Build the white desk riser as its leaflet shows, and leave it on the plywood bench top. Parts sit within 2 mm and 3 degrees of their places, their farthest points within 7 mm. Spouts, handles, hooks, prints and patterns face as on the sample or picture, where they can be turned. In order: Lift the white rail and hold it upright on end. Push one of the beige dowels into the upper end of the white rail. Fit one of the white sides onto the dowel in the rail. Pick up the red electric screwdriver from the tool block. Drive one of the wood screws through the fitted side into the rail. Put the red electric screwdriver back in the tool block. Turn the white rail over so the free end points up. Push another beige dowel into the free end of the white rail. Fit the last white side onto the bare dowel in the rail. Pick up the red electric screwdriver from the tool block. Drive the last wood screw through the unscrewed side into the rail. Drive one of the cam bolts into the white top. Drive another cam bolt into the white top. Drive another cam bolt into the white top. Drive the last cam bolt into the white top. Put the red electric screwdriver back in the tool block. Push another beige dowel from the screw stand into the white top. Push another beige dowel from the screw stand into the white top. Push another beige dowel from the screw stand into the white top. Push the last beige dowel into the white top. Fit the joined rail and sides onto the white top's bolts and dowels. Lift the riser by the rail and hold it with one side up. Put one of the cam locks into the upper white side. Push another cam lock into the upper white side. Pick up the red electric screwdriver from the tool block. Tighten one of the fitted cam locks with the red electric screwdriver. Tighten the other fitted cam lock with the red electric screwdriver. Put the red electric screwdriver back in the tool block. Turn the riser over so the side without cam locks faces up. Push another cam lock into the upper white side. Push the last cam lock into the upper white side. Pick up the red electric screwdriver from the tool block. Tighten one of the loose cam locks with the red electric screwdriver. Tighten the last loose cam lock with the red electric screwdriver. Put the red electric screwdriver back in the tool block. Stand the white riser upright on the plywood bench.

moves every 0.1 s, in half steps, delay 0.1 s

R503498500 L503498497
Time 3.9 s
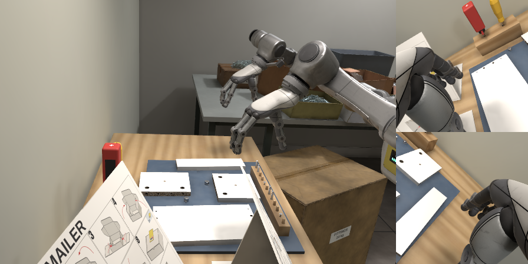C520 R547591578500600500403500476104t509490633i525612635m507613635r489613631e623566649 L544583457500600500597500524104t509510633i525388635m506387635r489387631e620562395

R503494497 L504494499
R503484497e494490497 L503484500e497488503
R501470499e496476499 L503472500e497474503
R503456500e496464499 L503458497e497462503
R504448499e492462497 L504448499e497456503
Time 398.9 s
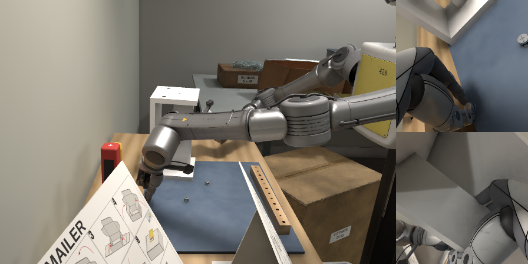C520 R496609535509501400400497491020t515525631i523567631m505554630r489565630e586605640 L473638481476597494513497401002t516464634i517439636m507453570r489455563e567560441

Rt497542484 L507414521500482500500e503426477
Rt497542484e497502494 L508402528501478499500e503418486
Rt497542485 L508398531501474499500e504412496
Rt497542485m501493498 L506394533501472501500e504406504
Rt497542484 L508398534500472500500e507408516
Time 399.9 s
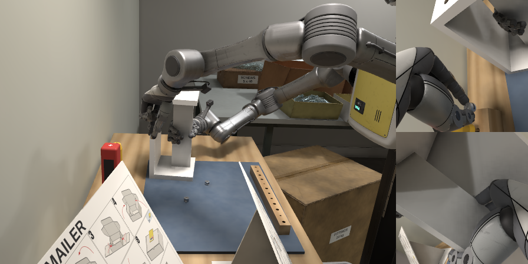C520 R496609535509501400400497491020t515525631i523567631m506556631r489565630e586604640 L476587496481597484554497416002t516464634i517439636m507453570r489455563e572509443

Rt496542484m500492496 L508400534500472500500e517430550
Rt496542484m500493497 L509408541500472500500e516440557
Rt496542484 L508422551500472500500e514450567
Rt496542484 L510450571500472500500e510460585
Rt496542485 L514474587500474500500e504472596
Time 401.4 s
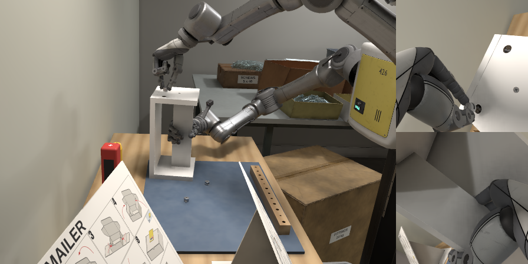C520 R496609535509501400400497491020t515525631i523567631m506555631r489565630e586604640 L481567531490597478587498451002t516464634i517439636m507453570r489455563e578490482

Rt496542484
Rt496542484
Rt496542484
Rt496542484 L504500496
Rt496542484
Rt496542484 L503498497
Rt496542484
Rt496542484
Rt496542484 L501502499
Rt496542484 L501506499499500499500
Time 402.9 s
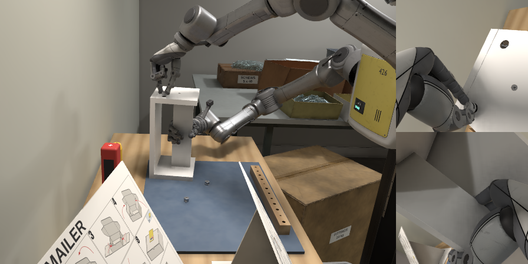C520 R496609535509501400400497491020t515525631i523567631m506555631r489565630e586604640 L479571531494597476587493451002t516463634i517438636m507452569r489454562e575495482

Rt496542484 L504506499t501493498i501508498
Rt496542484 L503506497
Rt496542484 L503506497
Rt496542484
Rt496542484
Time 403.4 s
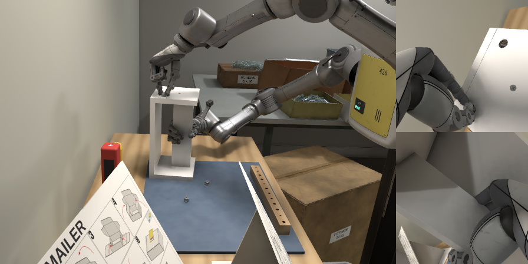C520 R496609535509500400400497491020t515525631i523567631m506555631r489565630e586604640 L479572531494597476587494451003t516464634i517439636m507452569r489454562e575496483

Rt496542484
Rt496542484
Rt496542484
Rt496542484 L503504497
Rt496542484 L503500497
Rt496542484r500497500 L503498497
Rt496542484 L504494496
Rt496542484 L504494496
Rt496542484r500498499 L504498496
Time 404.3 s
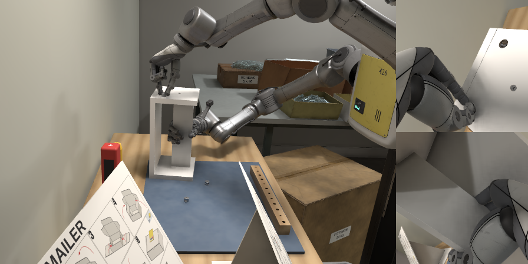C520 R496609535509501400400497491020t515525631i523567631m506555631r489565631e586604640 L479571531494597476587493451003t516464634i517439636m507452569r489454562e575495482

Rt496542484 L503502497
Rt496542484r500497499 L503504497
Rt495542484r500495499 L504506499t500497499i501504498
Rt495542484 Lt500499500i501505498
Rt495542484 L503504497t499499500
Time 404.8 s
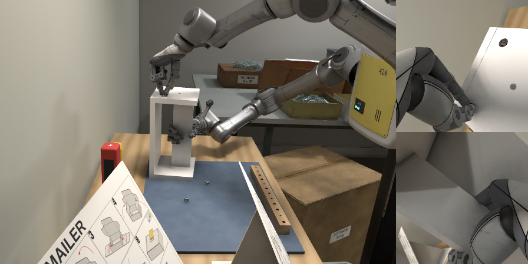C520 R496609535509501400400497491020t515525631i524567631m506555631r489565631e586604640 L479572531494597476587493451000t517458632i518443635m507452569r489454562e575495482

Rt495542484r500497499 L503504497t499499500
Rt495542484 Lt499498500i500504499
Rt495542484 Lt499498500
Rt495542484r500496499
Rt495542484 Lt500499500i501502499
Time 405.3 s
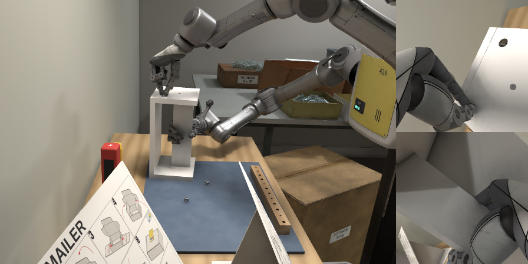C520 R496609535509500400400497491020t515525631i524567631m506555631r489565630e586604640 L479572531494597476587493451000t517458633i518443635m507452569r489454562e575496482

Rt495542484 Lt500500499i500500499
Rt495542484 L503502497t500501500i500499500
Rt495542484 Lt500502500
Rt495542484 L503500497i500499500
Rt495542484 Lt500502500i500499500
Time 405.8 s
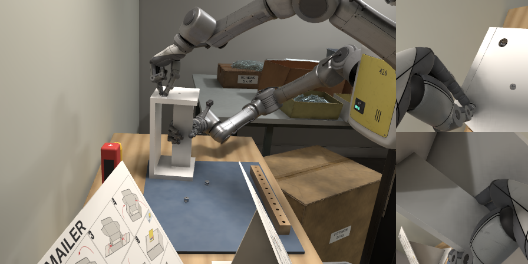C520 R496609535509500400400497491020t515525631i524567631m506555631r489565630e586604640 L479572531494597476587493451000t517459633i518442635m507452569r489454562e575496482

Rt495542484 Lt499506500i499494500m500500501
Rt495542484 Lt498511501i498488500m500502504r500502504
Rt495542484 Lt498510501i498487500m500503505r500502507
Rt495542484 Lt499505501i498488501m500503505r500502507
Rt495542484 Lt500500501i499492501m499499506r500501505
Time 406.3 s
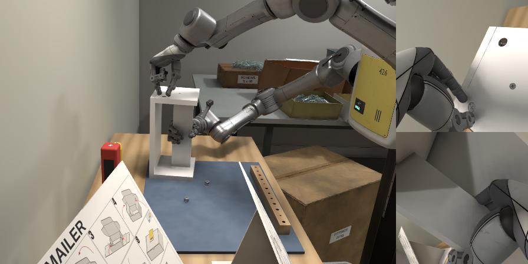C520 R496609535509501400400497491020t515525631i523567631m506555631r489565630e586604640 L479572531494597476587493451009t515469633i517432634m507454573r489456566e575496482

Rt495542484 L504496499
Rt495542484 L503490497m500498504
Rt495542484 L504474499i500503501r500500501e501498504
Rt495542484 L507456499i500506500e504492504
Rt495542484 L517438500499500499500t500497499i501504499e511482500
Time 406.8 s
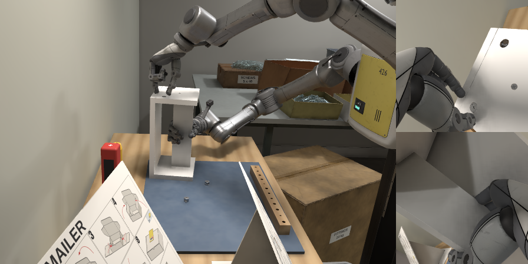C520 R496609535509501400400497491020t515525631i524567631m506555631r489565630e586604640 L480569531494597476587493451013t515469634i516425636m507453580r489457571e576493482

Rt495542484 L530426502t500501500i500503500
Rt495542484 L544416505497500497500t500501500i500501500
Rt495542484 L552408505
Rt495542484 L556404507499498496500e535454496
Rt495542484 L557404504499498496500e537454501
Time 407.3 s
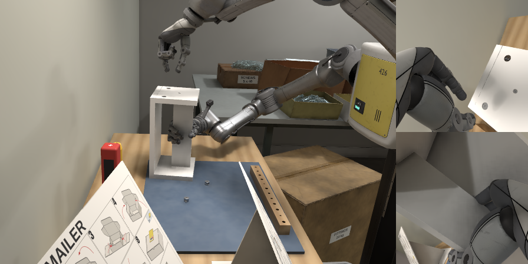C520 R496609535509501400400497491020t515525631i524567631m506555631r489565630e586604640 L487551532495597475587491451012t515469634i516429635m507453580r489457571e582484480

Rt495542484 L558404505497500494500e534460501
Rt495542484r500497500 L558404505496500496500e533466499
Rt495542484 L558404505e531468503
Rt495542484 L557406504499498496500e531472506
Rt495542484r500497499 L557412498497498494500e530474502
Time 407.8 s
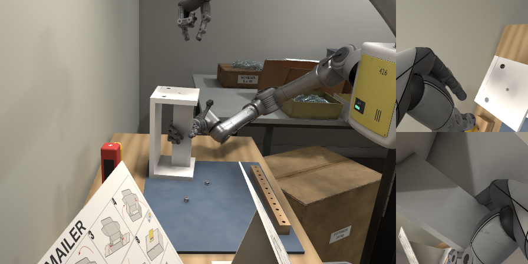C520 R496609535509500400400497491020t515525631i524567631m506555631r489565631e586604640 L502527534498596473587488452012t515469634i516429635m507453580r489457571e594472478

Rt495542484r500498499 L557424487497498494500e530474491
Rt495542484r500497499 L556444463e533472468
Rt495542484r500495499 L556468435499500496500e538470444
Rt495542484 L557486415497500494500e540474429
Rt495542484r500496499 L557496406e542476423
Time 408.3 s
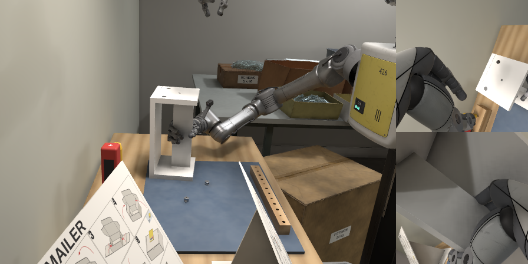C520 R496609535509500400400497491020t515525631i524567631m506555631r489565631e586604640 L516510528502596472587485453012t515469634i516429635m507453580r489457571e604463471

Rt495542484r500498500 L557498406497498497500
Rt495542484 L558498405
Rt495542484 L551506412499496499500
Rt495542484 L541522422e537498437
Rt495542484 L521544444500498500500e521502458
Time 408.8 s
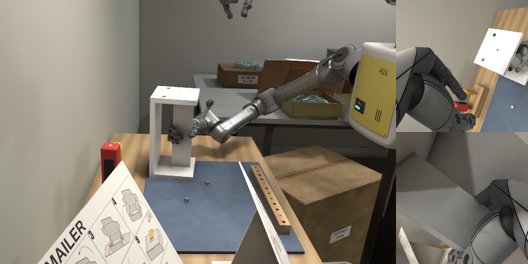C520 R496609535509501400400497491020t515525631i524567631m506555631r489566631e586604640 L531511502504595470588483455012t515469634i516429635m507453580r489457571e620458446

Rt495542484 L499570467500498503500e498510477
Rt495542484 L483592483
Rt495542484 L478602491501498501500e455528482
Rt495542484 L476604495503498503500e451530484
Rt495542484 L477604494503498506500e455528496
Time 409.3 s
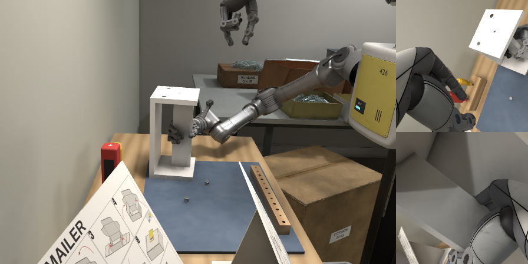C520 R496609535509500400400497491020t515525631i524567631m506555631r489566631e586604640 L529532495503596471589484456012t515469634i516429635m507453580r489457571e615462441

Rt495542484 L477604494e457524508
Rt495542484 L476604495503498503500e450528509
Rt495542484r500497499 L475604494504498504500e439544492
Rt495542484 L475606494503498506500e432558482
Rt495542484 L476604492503498506500e430574470
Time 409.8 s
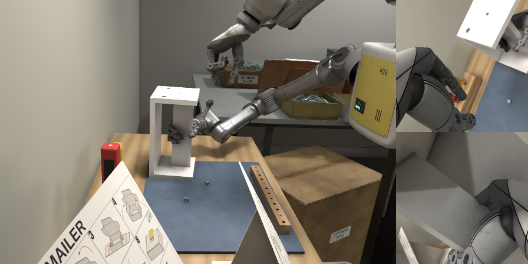C520 R496609535509500400400497491020t515525631i524567631m506555631r489566631e586604640 L522559494500596472590487458012t515469634i516429635m507453580r489457571e602471440

Rt495542484r500496499 L475604494e431578475
Rt495542484r500495499 L475602494504498504500e435576482
Rt495542484 L473604495503498506500e438576488
Rt495542484r500497499 L475604494503498506500e439582489
Rt495542484 L475604494e442588489
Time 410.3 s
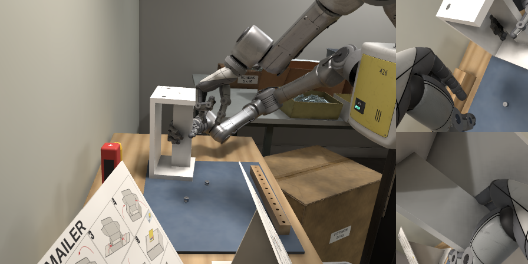C520 R496609535509501400400497491020t515525631i524567631m506555631r489565631e586604640 L516583494498596473591490459012t515469634i516429635m507453580r489457571e589486437

Rt495542484 L475604494504498504500e446592491
Rt495542484r500495499 L473604495503498506500
Rt495542484 L473604495503498506500
Rt495542484 L475604494503498506500
Rt495542484r500497499 L475602494503498506500e466600497
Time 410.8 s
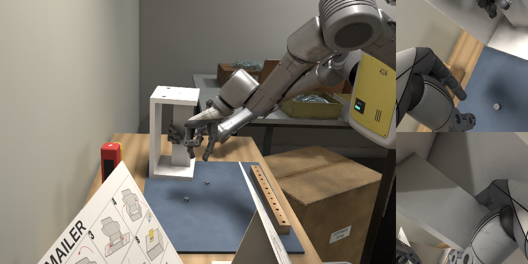C520 R496609535509501400400497491020t515525631i524567631m506555631r489565631e586604640 L509611493496597475592494460012t515469634i516429635m507453580r489457571e576508435

Rt495542484 L475598494e472592502
Rt495542484 L479582495501498504500e477582505
Rt495542484r500495499 L486556497
Rt495542484 L493530496
Rt495542484r500496499
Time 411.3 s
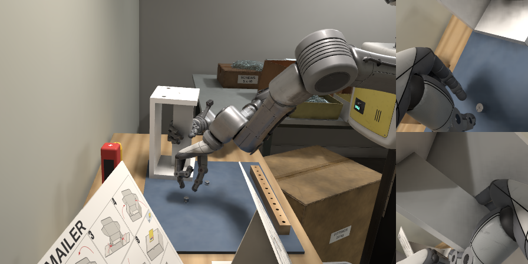C520 R496609535509501400400497491020t515525631i524567631m506555631r489565631e586604640 L503634492494597476592496462012t515469634i516429635m507453580r489457571e569531435

Rt495542484r500497499 L499500499501500501500
Rt495542484
Rt495542484r500496499 L501498499
Rt495542484 L501502499
Rt494542484 L501512499
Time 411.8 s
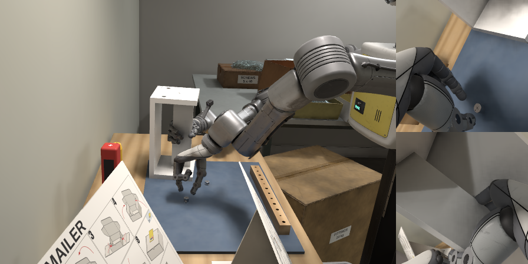C520 R496609535509501400400497491020t515525631i524567631m506555631r489565630e586604640 L502635492493597476592497462012t515469634i516429635m507453580r489457571e569531434

Rt494542484 L500520500501500501500
Rt494542484 L501526501
Rt494542484 L500524500
Rt494542484 L501516499
Rt494542484 L501508499
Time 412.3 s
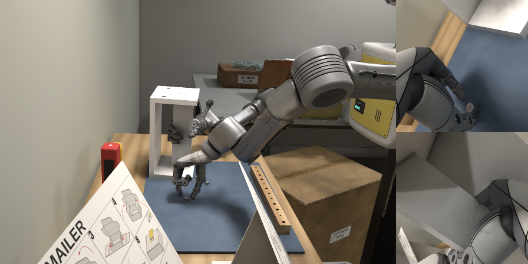C520 R496609535509501400400497491020t515525631i524567631m506555631r489565630e586604640 L502641492493597477592498462012t515469634i516429635m507453580r489457571e568537434

Rt494542484
Rt494542484
Rt494542484 Lt500498500i500501500
Rt494542484 Lt501495500i500505500
Rt494542484
Rt494542484 Lt501495500i501505500
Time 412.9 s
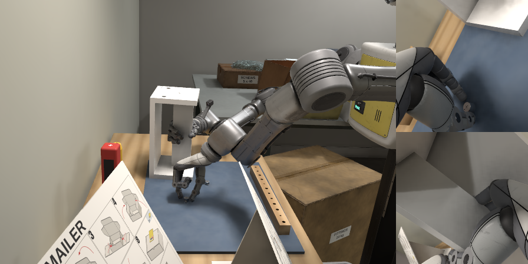C520 R496609535509501400400497491020t515525631i524567631m506555631r489565630e586604640 L502641492493597477592498462006t516465634i516433635m507453580r489457571e568538434

Rt494542484 Lt501496500i501505500
Rt494542484 Lt501496500i501505500
Rt494542484 Lt500499499i500502499
Rt494542484 Lt500495498i500505498m500500498r500500498
Rt494542484 Lt501493498i501506498m500500496r500500497
